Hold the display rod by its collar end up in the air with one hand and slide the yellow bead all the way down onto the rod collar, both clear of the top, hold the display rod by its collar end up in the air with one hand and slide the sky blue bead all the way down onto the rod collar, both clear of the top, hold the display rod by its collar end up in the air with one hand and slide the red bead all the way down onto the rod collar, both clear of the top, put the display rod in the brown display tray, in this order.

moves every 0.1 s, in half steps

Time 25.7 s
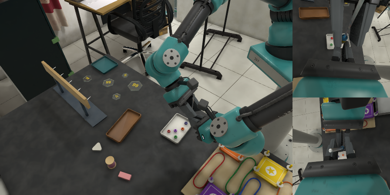C547 R529642361554568451432500426022 L529653360446548570579500561008

hold
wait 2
R489498509
R477498519500500500505
R459498537
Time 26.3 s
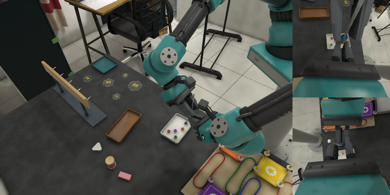C547 R526642363554568450432500426025 L529653360446548570579500561008

R444504549
R434532546
R435564536
R440582529498500498500
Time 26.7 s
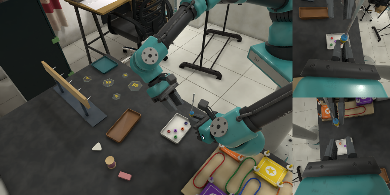C547 R513648373554568451433500426027 L529653360446548570579500561008

R444586525
R453584520
R460578517
R472554511500500498500
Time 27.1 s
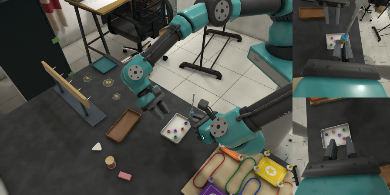C547 R503666378555567450433500426027 L529653360446548570579500561008

R483534506
R492516503
R498506502
hold
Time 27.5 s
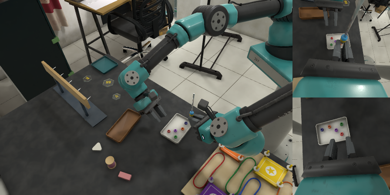C547 R500671379555567450433501426027 L529653360446548570579500561008

hold
hold
R509504493500500500495
R518508484
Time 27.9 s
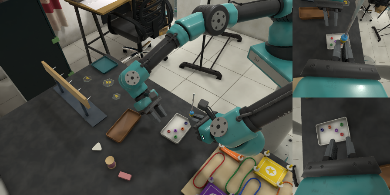C547 R501671378555567450432501426023 L529653360446548570579500561008

R534514470
R545520461
R538528466
R521530480
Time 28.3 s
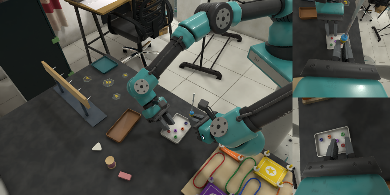C547 R509676371555567450433501426022 L529653360446548570579500561008

R509524491
R504516497
R500514500
R498512500
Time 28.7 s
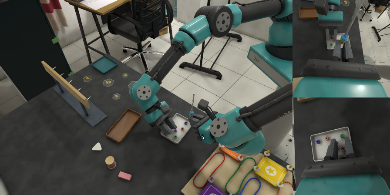C547 R510680370555567450433501426022 L529653360446548570579500561008

R498506500
hold
hold
R500500502500500500478
hold
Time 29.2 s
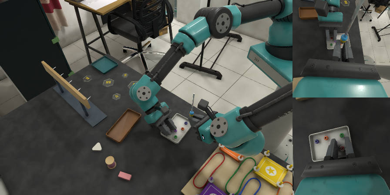C547 R510681370555567450433501426022 L529653360446548570579500561008

R500500500
hold
hold
hold
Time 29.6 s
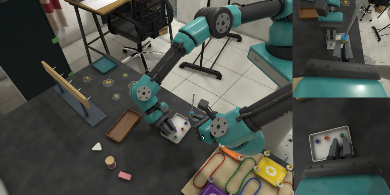C547 R510681370555567450433501426013 L529653360446548570579500561008

R500488500
R502472500
R504444499
R508424499
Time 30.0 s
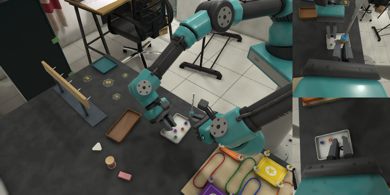C547 R511672370555567450432500426013 L529653360446548570579500561008

R514408500
R518402500
R518396498498500500500
R520398498
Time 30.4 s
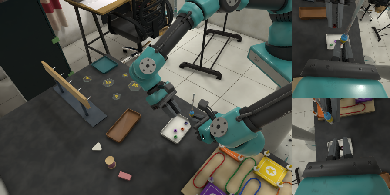C547 R514651369555567449432500427013 L529653360446548570579500561008

R520398498
R518398498
R519398496
R521400497
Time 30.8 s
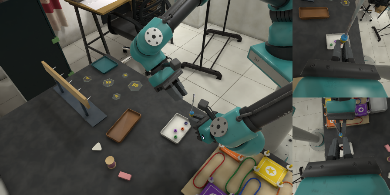C547 R519628369555567449432500427013 L529653360446548570579500561008

R526414485
R529428473
R526456471
R517478478
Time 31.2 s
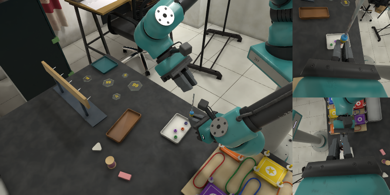C547 R524615364555567449432500426013 L529653360446548570579500561008

R507492489
R502498496
hold
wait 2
R509502495500500502500
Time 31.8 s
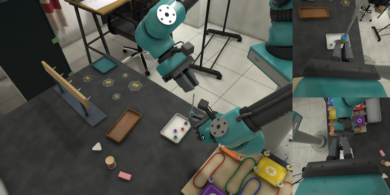C547 R525614363555566449432500426013 L529653360446548570579500561008

R517502490502500502500
R519504490
R515508494
R509510495
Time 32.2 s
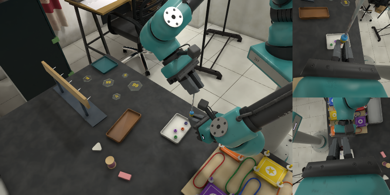C547 R529615361554567450432500426013 L529653360446548570579500561008

R504510499
R502510500
R500510500
R500510500
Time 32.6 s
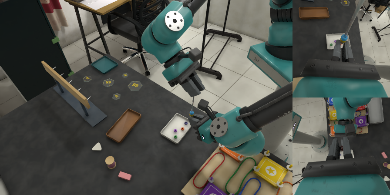C547 R529618361554567450432500426013 L529653360446548570579500561008

R500508500
hold
R500502500
hold
hold
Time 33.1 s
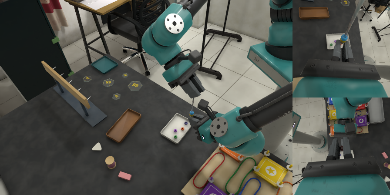C547 R529619361554567450432500426013 L529653360446548570579500561008

R500512500
R500526500
R498542500
R500550502
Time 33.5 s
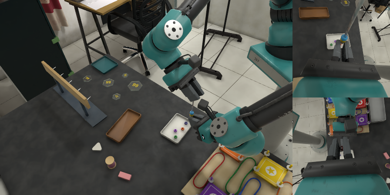C547 R529624361554567450432500426013 L529653360446548570579500561008

R500556502
R500554500
R500546500
R500534500
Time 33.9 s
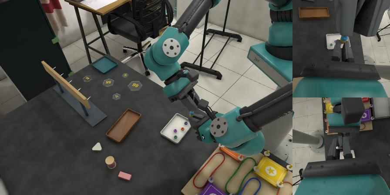C547 R529635361554567450432500426013 L529653360446548570579500561008

R500522500
R500516500
R500510500
hold
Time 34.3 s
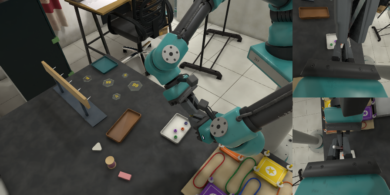C547 R529639361554567450432500426013 L529653360446548569579500561008

hold
R500500500500500500510
R500500500500500500509
hold
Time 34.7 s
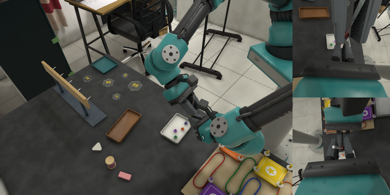C547 R529639361554567450432500426023 L529653360446548570579500561008

hold
hold
hold
R491500507
R479498520500500500504
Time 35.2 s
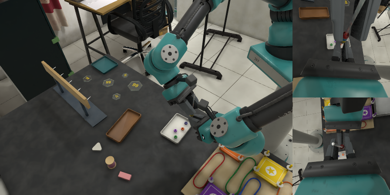C547 R528639362554567450432500426023 L529653360446548570579500561008

R461498538 L494500499496502500500
R451496554 L486500500492506501500
R459492573 L471500503482510502500
R473488591 L462500501474512501500
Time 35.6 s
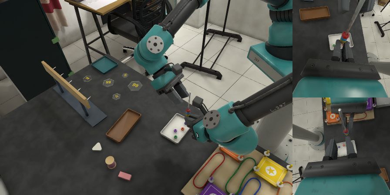C547 R519638376554567450432500426026 L524653360450554567583507556008

R482486600 L451500502469514502500
R488486599 L449502504468514502500
R490486599 L447504504466514502500
R489486601 L447504504466516502500
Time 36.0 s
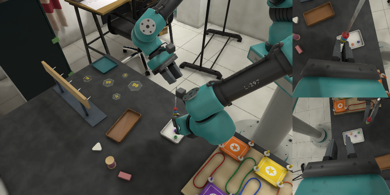C547 R516635398554567450432499427026 L513654361457569558588520543008

R491486602 L447506504466516502500
R492486600 L447506504466516502500
R490488594 L445508505466516502500
R492488582 L445508505463516504500
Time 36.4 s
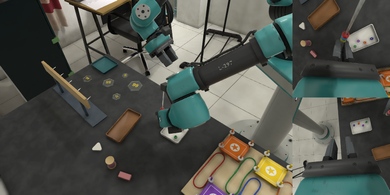C547 R515632420554567450432500427026 L501655362462582543592530524008

R495492558 L447510506465516504500
R498496536 L447512506466516502500
R498498516 L447514506466516502500
L447514506466516502500
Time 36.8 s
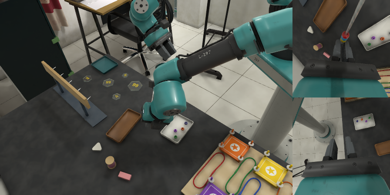C547 R514631426554567450432500426026 L490657363465590526594535504008

L447516506466516502500
L447518508465516504500
R500500500 L447520508465516504500
L447522508466516502500
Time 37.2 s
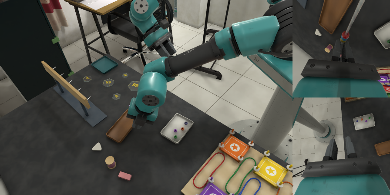C547 R514631426554567450432500426026 L478661364466594506592534483008

L446522509466516502500
L444522509466516502500
L447524508466516502500
L446526509465518504500
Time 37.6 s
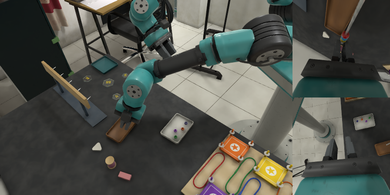C547 R514631426554567450432500426026 L466666366464592486588528463008

L448528510467516504500
L455526507471514503500
L467520504478510501500
L479512503486506500500
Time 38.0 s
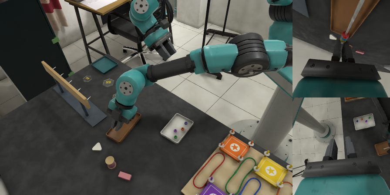C547 R514631426554567450432500426026 L457670368461588472584521450008

hold
L498504502
hold
hold
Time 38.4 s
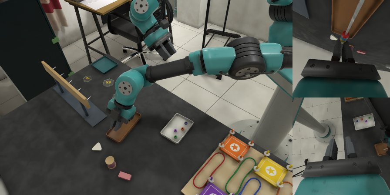C547 R514631426554567450432500426026 L457671368461587471584521449008

hold
L496512500496500503500
L492526497493500505500
L490540497489500507500
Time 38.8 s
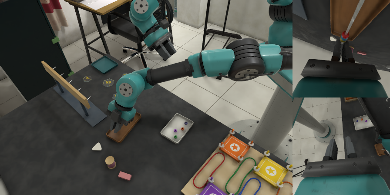C547 R514631426554567450432500426026 L456674368459585468583521449008

L488546497487500506500
L490538499491500505500
L496522498
L498508498
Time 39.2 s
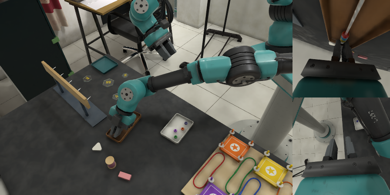C547 R514631426554567450432500426026 L454681367457582464583520448008

hold
hold
hold
L500500500500500500510
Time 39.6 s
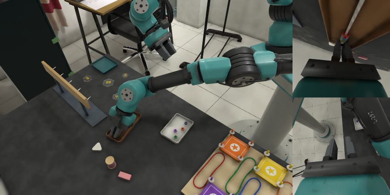C547 R514631426554567450432500426026 L454681367457582464583520448008

hold
hold
hold
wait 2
L500488500
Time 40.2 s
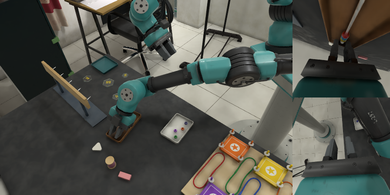C547 R514631426554567450432500426026 L454681367457582464583520448018

L500474500500500500504
L500452500
L502438500500500500509
L502424500
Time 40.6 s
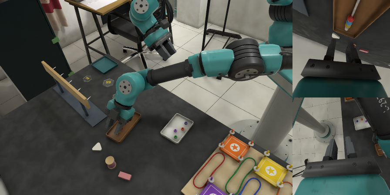C547 R514631426554567450432500426026 L454670367456582463583521448031

L500426500500502500504
L500442502
L500466500
L500484500
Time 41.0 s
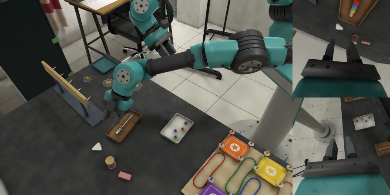C547 R514631426554567450432500426026 L454659367456582464582521447035

hold
hold
hold
hold
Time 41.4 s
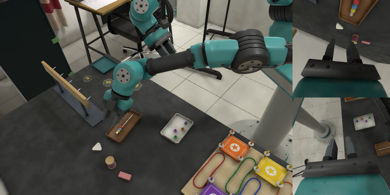C547 R514631426554567450432500426026 L454659367456582464582521447035

hold
hold
hold
hold
